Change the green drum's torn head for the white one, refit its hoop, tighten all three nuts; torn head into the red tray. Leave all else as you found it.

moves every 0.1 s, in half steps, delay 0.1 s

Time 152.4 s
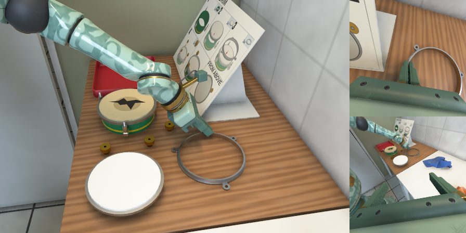C538 R449559243536546581593489465110e369561169 L525624388563577503509496401002e428544392

L497498500
hold
hold
L500500500500500500512
hold
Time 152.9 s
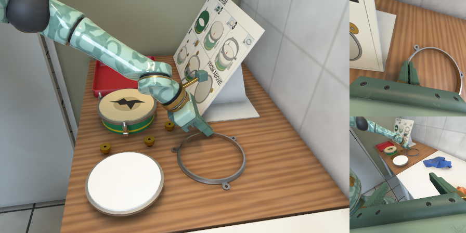C538 R449559243536546581593489465110e369561169 L525624388563577503509496400002e428544392

hold
hold
L498492501
L498480501
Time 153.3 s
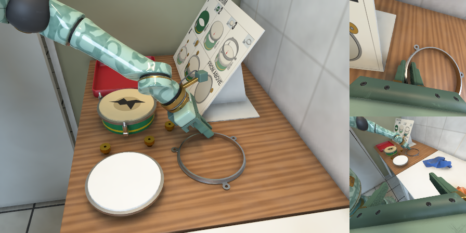C538 R449559243536546581593489465110e369561169 L525624388563578503509496400014e428543393

L500462500496494498500
L500442500489484493500
L494428508483478488500
L481426524480474482500
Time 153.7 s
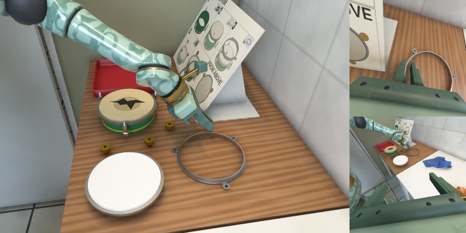C538 R449559243536546581593489465110e369561169 L525614388566575504517491402014e424539400

L466438543478470479500
L451462563478470479500
L448480566479476481500
L455488555482482484500
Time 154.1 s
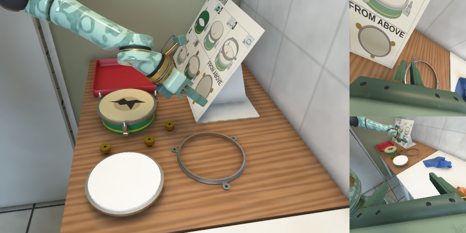C538 R449559243536546581593489465110e369561169 L516602399575566509535472411014e409537412

L463492543486486489500e448512522
L465494542486486489500e438534512
L459492551481484487500e425546507
L451488563479480484500e419542505
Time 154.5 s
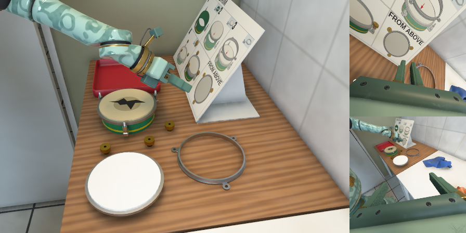C538 R449559243536546581593489465110e369561169 L508600409580560510542458419014e396543416

L445486571479478481500e419530505
L441486574478478479500e419526502
L433490560473478476500e412540487
L422496538471480474500e398564464
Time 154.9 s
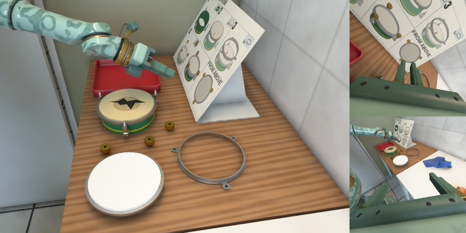C538 R449559243536546581593489465110e369561169 L496597425586550514546439435014e377549416

L415502507471480474500e396584436
L414510474473480476500e398594407
L416514455473482476500e406588388
L419516448471482474500e417572382
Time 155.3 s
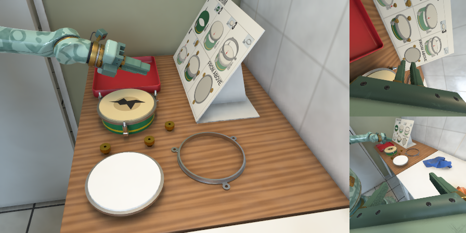C538 R449559243536546581593489465110e369561169 L478597424591537517541419457014e355567399

L420514444468484474500e422548388
L419516442468486474500e424524404
L420516444468488474500
L420514444468490474500
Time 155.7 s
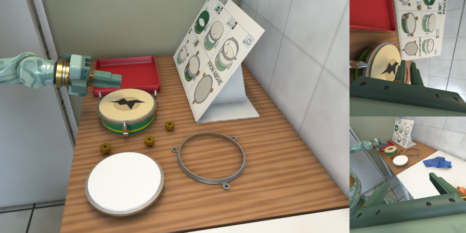C538 R449559243536546581593489465110e369560169 L460600412595524521528406481014e338572379

L427514449473490476500
L442512457476494481500
L463508471484498487500
L486504486
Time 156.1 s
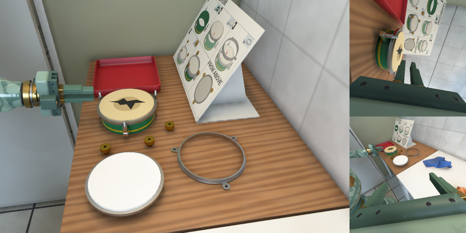C538 R449559243536546581593489465110e369560169 L445602403596513523513401501014e327566376

hold
L500500497499500498500
hold
hold
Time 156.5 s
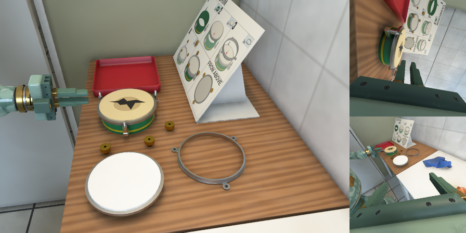C538 R449559243536546581593489465110e369561169 L444603402597512523511401503014e327566376

hold
hold
L500500500
L503502500
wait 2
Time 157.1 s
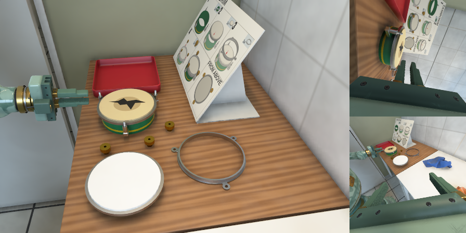C538 R449559243536546581593489465110e369561169 L445603402597512523511401503014e327566377

hold
L500518503
L501536507
L503548510
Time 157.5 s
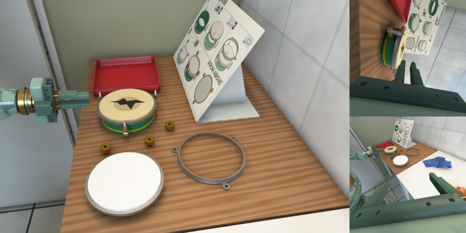C538 R449559243536546581593489465110e369561169 L445607403597512523511401503014e329567379

L506550511
L512538508
L515522506
L514510504
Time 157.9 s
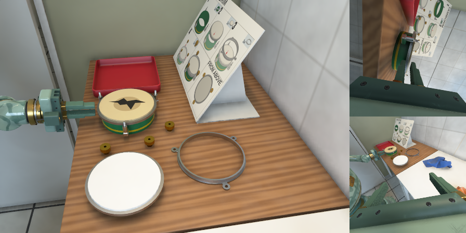C538 R449559243536546581593489465110e369560169 L447615404597511523511401503014e335569382

L511502504
L508500501
L507500502
hold
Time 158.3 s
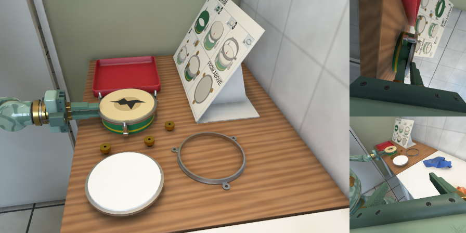C538 R449559243536546581593489465110e369560169 L449616405597512523511401503014e337570382

L503500500
hold
hold
L500500500501500502486
hold
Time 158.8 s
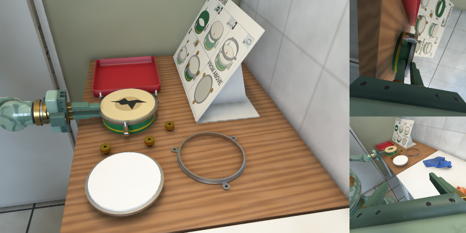C538 R449559243536546581593489465110e369560169 L450616405597512523511401503014e337570382

hold
hold
hold
hold
L500496500
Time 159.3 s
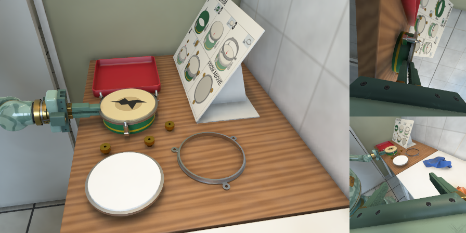C538 R449559243536546581593489465110e369561169 L450615405597511523511401503006e337570382

L500488500
L500476500
L500466500
L500450500e479496481
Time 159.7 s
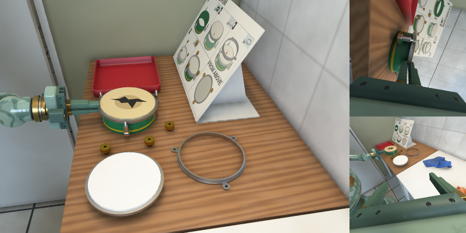C538 R449559243536546581593489465110e369561169 L450611405596513523512401503006e334569381

L498436504499498498500
L496432524497494500500
L494440546498490501500
L491464574498484504500
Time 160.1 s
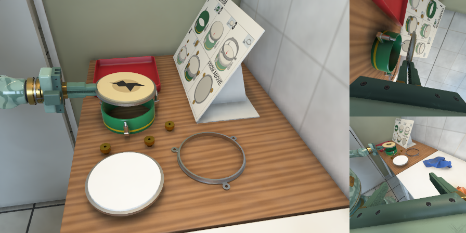C538 R449559243536546581593489465110e369560169 L449597410595514527513401504006e330569375

L487490598498478507500
L485500608498474507500
L483504609498472507500e543532480
L484506606498474507500e549530491
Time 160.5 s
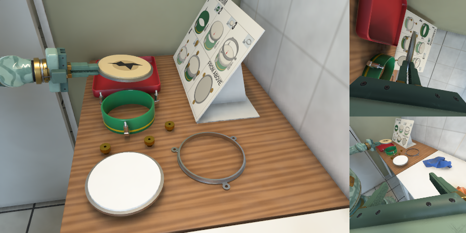C538 R449559243536546581593489465110e369560169 L446596432589519542517402508006e336575371

L482506608495474507500e554528497
L487504588497478505500e548522499
L489502566498484504500
L494502536500490503500
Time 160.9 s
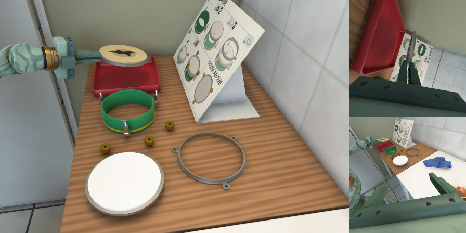C538 R449559243536546581593489465110e369560169 L443597451580524555519403514006e346579373

hold
hold
hold
hold
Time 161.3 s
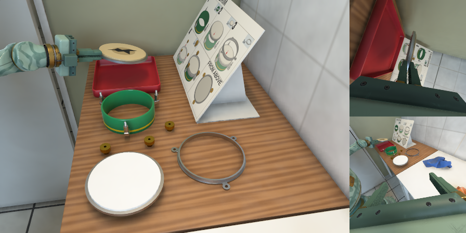C538 R449559243536546581593489465110e369560169 L443597453579524556520403514006e347579372

L505512503497500505500
L511528507492500512500
L515538509489500514500
L515542509489500514500
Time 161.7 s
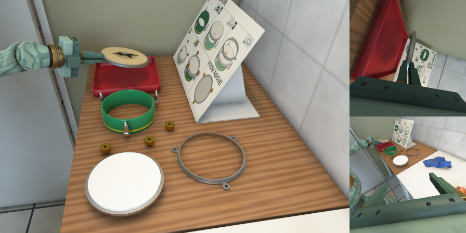C538 R449559243536546581593489465110e369560169 L445602454577532555526405519006e351580373

L509536505495500509500
L501528502498500504500
L499522498
L499520498
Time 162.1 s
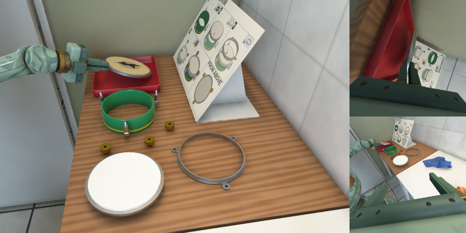C538 R449559243536546581593489465110e369560169 L446609455576537554530407522006e354581374

L500520500
L500520500
L497520500
L498520501
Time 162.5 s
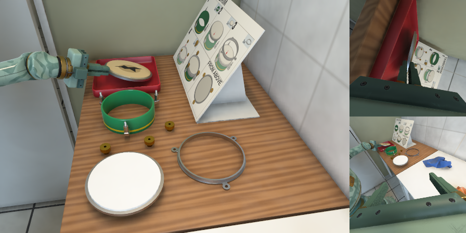C538 R449559243536546581593489465110e369560169 L446613455576536554530407521006e354580375

L500516500
L500512500
L500508500
hold
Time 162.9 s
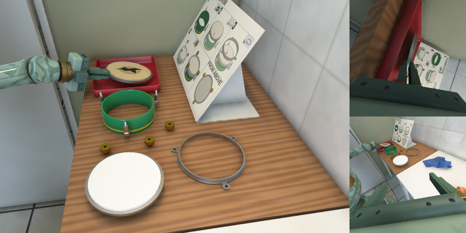C538 R449559243536546581593489465110e369560169 L446616455576536554530407521006e354580376

hold
hold
L500500500498500501510
L500500500498500501507
hold
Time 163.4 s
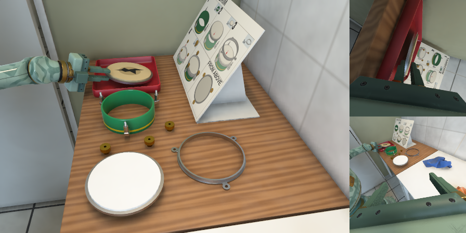C538 R449559243536546581593489465110e369560169 L446616455576537554530407522013e354580375

hold
L496498498
L491496495
L487482490500502500500e477496498
L481462487502504499500
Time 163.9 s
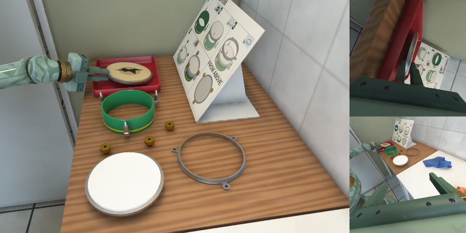C538 R449559243536546581593489465110e369561169 L445615454576537554530407522013e352580375

L482442484502508496500
L486424480502514496500
L494432458501516494500
L500456425501518492500e449480488
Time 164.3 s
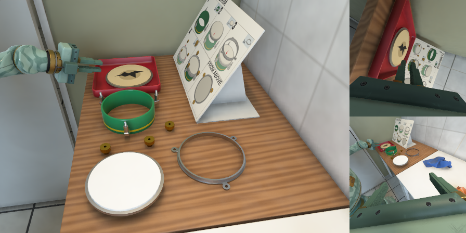C538 R449559243536546581593489465110e369561169 L441602449580535548530406518013e342576375

L506482400501520492500e453484474
L508500390502520493500e461490465
L510508386504518492500e465490464
L511510387502518490500e467488470
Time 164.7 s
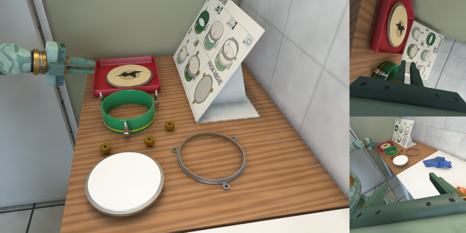C538 R449559243536546581593489465110e369560169 L442599428588530537527405513013e333574367

L511510387501518492500e469486478
L510510389502518493500e472486484
L510510386502518493500e476486489
L510510386502518493500
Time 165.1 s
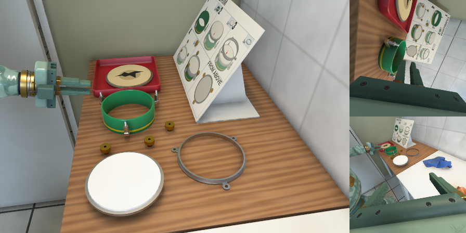C538 R449559243536546581593489465110e369561169 L444601403593525526523403509013e328572361

L509510384501518492500
L508510387501518492500
L508512387504518492500
L508510387504516492500
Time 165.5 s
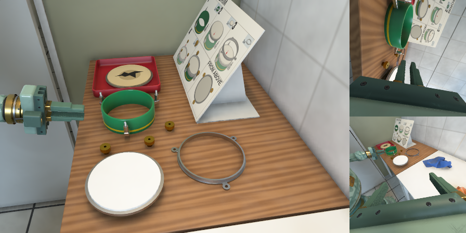C538 R449559243536546581593489465110e369561169 L446603379597519515518402505013e325570360

L508510387501518492500e508506494
L508510387501518492500e512510495
L507508398502516493500e514512499
L505506421502512493500e513510497
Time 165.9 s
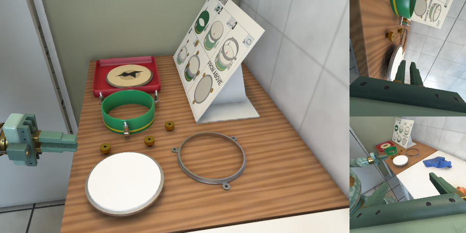C538 R449559243536546581593489465110e369561169 L448606354599513503513401501013e327572358

L504504448502510496500
hold
L499500496500502500500
L500500500
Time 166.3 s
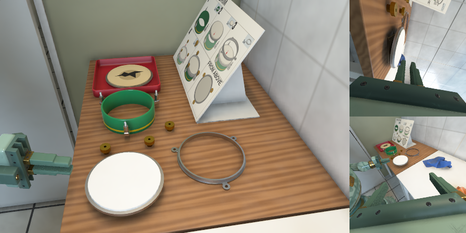C538 R449559243536546581593489465110e369560169 L449607345599511498510401500013e329573358

hold
hold
hold
L504516505
L508536506
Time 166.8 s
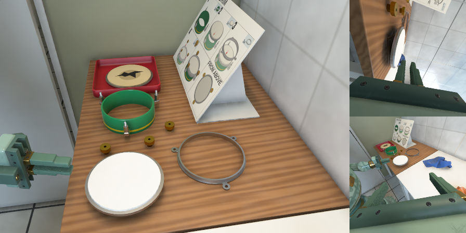C538 R449559243536546581593489465110e369560169 L449608345599510498510401500013e330574359

L511550507
L512552508
L515540506
L517522502
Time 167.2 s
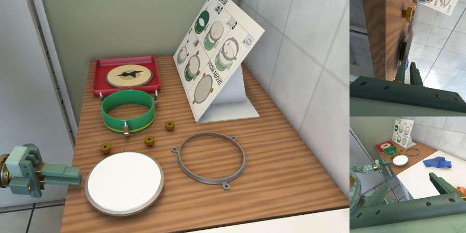C538 R449559243536546581593489465110e369561169 L452618347599510498510401500013e337577363

L514508499
L513504500
L511500501
L507500499
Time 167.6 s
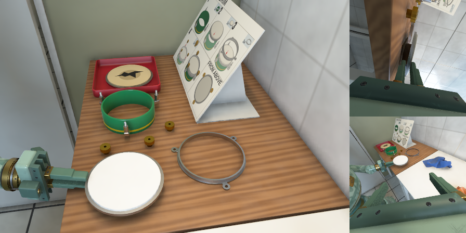C538 R449559243536546581593489465110e369560169 L455619347599510498510401500013e340579363

hold
L500500500
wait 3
L500498500500500500487
hold
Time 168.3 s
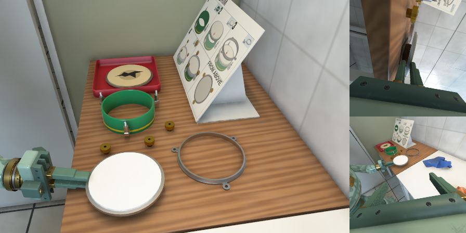C538 R449559243536546581593489465110e369561169 L456619347599510498510401500013e340579363

L500500500
hold
hold
hold
L500494500
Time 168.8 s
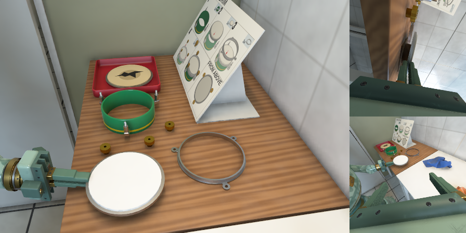C538 R449559243536546581593489465110e369561169 L456619347599510498510400500006e340579363

L500484500
L500472500
L498458501
L500442503
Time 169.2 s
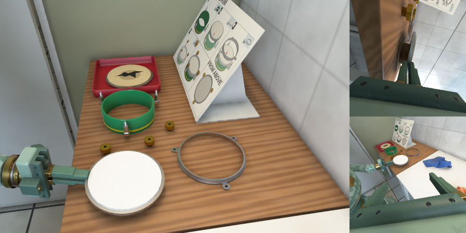C538 R449559243536546581593489465110e369561169 L456615347599511498511401500006e337578361

L499430506
L497434525499496498500
L493446552499492498500
L489470579500490500500
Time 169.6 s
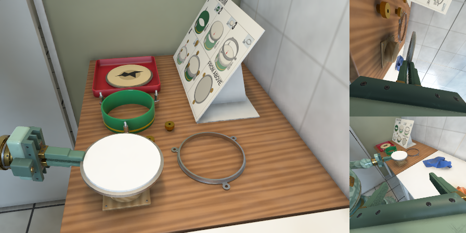C538 R449559243536546581593489465110e369561169 L455601351599511500511401501006e331575356

L489494594500488500500e490490532
L488504603500486500500e494490543
L487508604500486500500e496488545
L484508604500486500500
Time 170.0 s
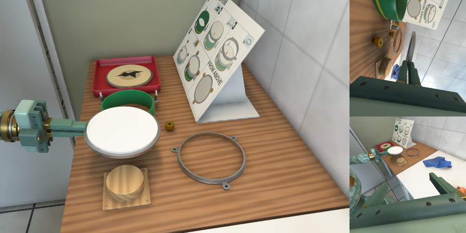C538 R449559243536546581593489465110e369561169 L453600371599511508511401501006e329572365

L484506604500486500500
L486506602501486502500
L486508599501486502500
L487506583500488500500
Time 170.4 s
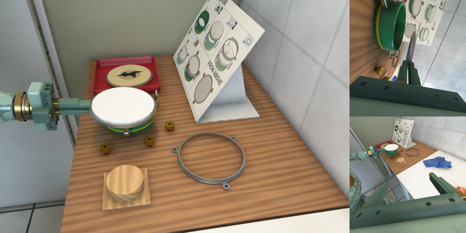C538 R449559243536546581593489465110e369561169 L449601394598512518512401502006e329568376

L489504563500490500500
L494502533
hold
hold
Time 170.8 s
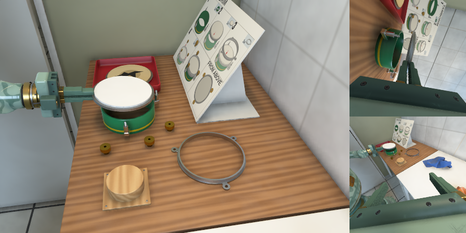C538 R449559243536546581593489465110e369561169 L448602405597512523512401503006e330567380

hold
hold
L507512502
L513526503
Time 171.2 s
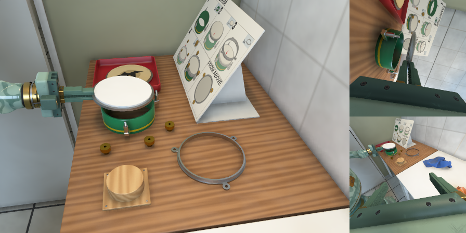C538 R449559243536546581593489465110e369561169 L448602405596512523512401503006e330567380

L513534503
L510534502e521510506
L504528502e515508503
L499520498
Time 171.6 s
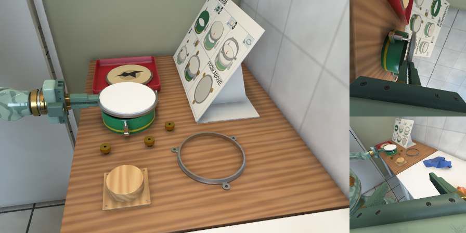C538 R449559243536546581593489465110e369561169 L450610405596512523511401503006e335569382

L496516498
L494512499
L494512499
L497516500
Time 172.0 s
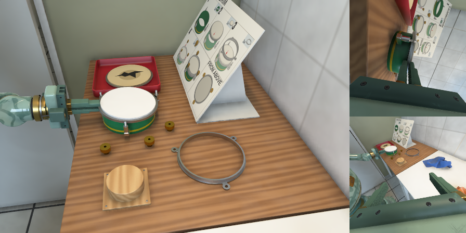C538 R449559243536546581593489465110e369561169 L450613405597511524511401503006e336569383

L500514500
L500510500
L500506500
hold
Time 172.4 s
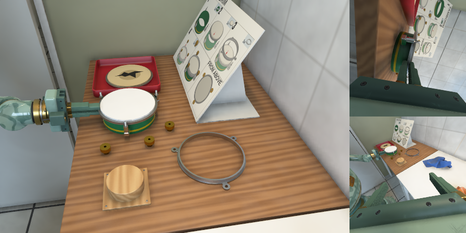C538 R449559243536546581593489465110e369561169 L449615405597511524511401503006e337570383

hold
L500502500500500503512
hold
hold
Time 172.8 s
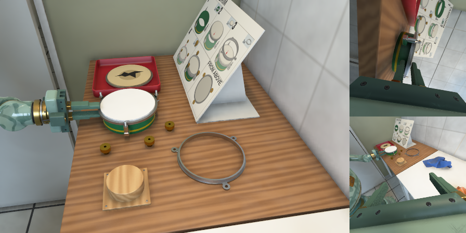C538 R449559243536546581593489465110e369561169 L449616405596512524511401503018e337570383

hold
hold
L493498498
L485496497503502500500
L476482496509504505500
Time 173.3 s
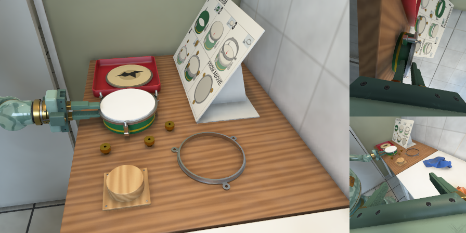C538 R449559243536546581593489465110e369561169 L448615405596512524512401503018e335569383

L474466493519504510500
L483444498527506517500
L501430507531510522500
L534442526533514525500
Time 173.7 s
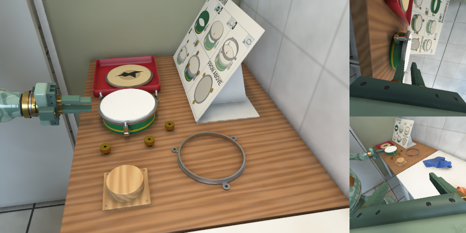C538 R449559243536546581593489465110e369561169 L444606404596519521522403487018e327565379

L567464544535514523500e550532511
L584480552535516523500e575526544
L587488556533516525500e583508569
L585488557532518523500e584490584
